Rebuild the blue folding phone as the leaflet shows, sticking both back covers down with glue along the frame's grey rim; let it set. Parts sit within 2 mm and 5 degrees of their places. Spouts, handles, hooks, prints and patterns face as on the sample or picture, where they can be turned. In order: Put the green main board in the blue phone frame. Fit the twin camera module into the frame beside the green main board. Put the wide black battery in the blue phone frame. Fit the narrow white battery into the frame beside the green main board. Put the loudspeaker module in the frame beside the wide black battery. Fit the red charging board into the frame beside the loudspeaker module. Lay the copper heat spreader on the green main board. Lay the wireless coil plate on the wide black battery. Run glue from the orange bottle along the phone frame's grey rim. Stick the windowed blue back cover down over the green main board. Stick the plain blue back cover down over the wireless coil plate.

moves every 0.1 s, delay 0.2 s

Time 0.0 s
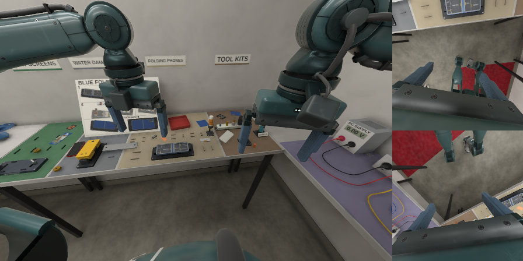C537 R540553296500600500402500520110e608511268 L465554317499600501598501480110e395512293 E511537

hold
R500497500 L500497500
R500490500e500491500 L500490500e500491500
R500482500e500482500 L500482500e500482500
R500476500e500477500 L500476500e500477500
R500475500e499477500 L500475500e501477500
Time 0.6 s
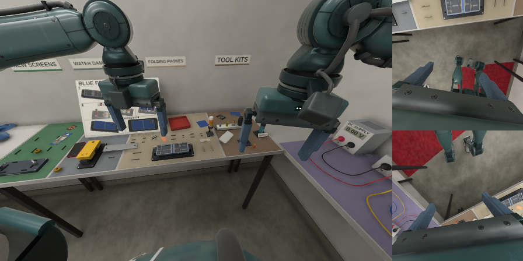C537 R540552296500600500402500520110e608512268 L465554317499600500598501480110e395513293 E511537

R500477500e500478500 L500477500e500478500
R500480500e500479500 L500480500e500479500
R500485500e501481500 L500485500e499481500
Le499489500
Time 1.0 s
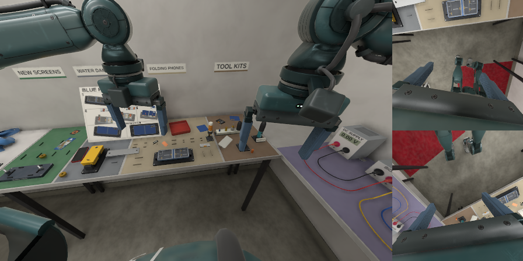C537 R540551296500600500402500520110e608512268 L465553317499600501598501480110e395512293 E511537

hold
hold
hold
hold
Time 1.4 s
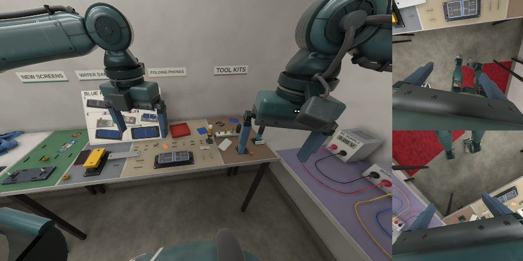C537 R540553296500600500402500520110e608511268 L465555317499600500598501480110e395512293 E511537

R511506494500502500460 L490507496500500500460
R524513488500505500460 L478515492500500500460
R537520481500507500460 L467523487500500500460
R545524476500509500460 L459528483500500500461
R550527473500511500500e538526449 L454533482
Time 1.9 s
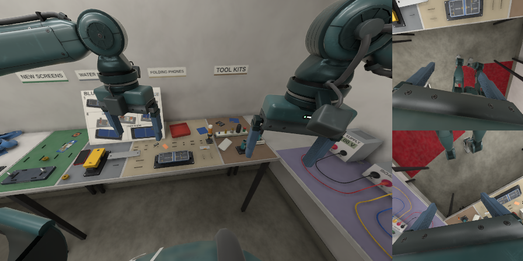C537 R545556294500600500403500524100e613513264 L461558316500600500598501480099e391515290 E511537

R552528472500511500500e533528442 L452534482
R552529472500511500500e528532436 L451534482
R552529472499511499500 L452534481500500500500
R553529473499510499500 L455532482
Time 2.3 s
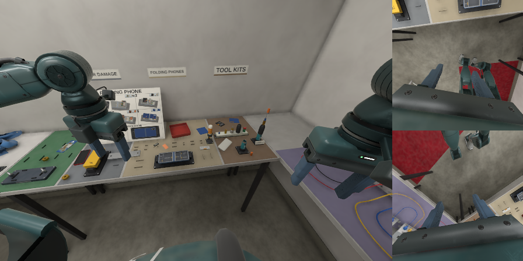C537 R566567283499600501407499538064e628525243 L442571309500600501598500480063e375531275 E511537

R553528474500510499500 L459529484
R551527474500510499500 L467522488
R547525476500510499500 L477515492e500519473
R537519482500508500500 L488507497
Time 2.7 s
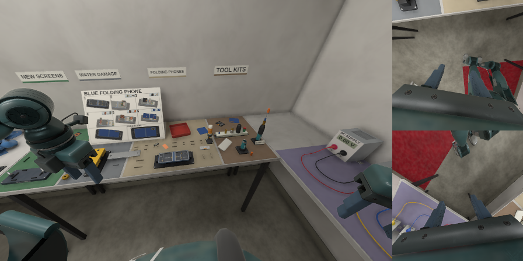C537 R588580271499600500415499552060e634540213 L422585302501600501598499480060e368548252 E511537

R526513487500505500500
R514507494
L500500500
hold
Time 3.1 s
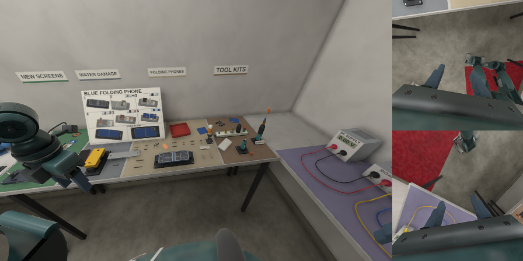C537 R604588262499600501421499562060e629547192 L416589299500600501598500480060e367553244 E511537

hold
hold
hold
E493506
E475521
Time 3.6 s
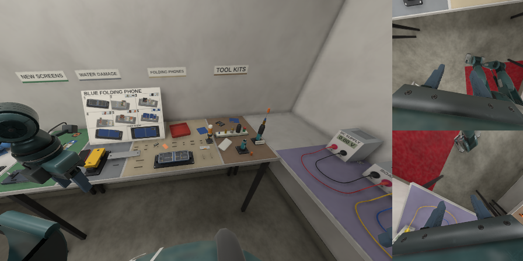C537 R605589261500600500421499562060e629547192 L416589299500600501598500480060e367553244 E511537

E458536
E454539
E467528
hold
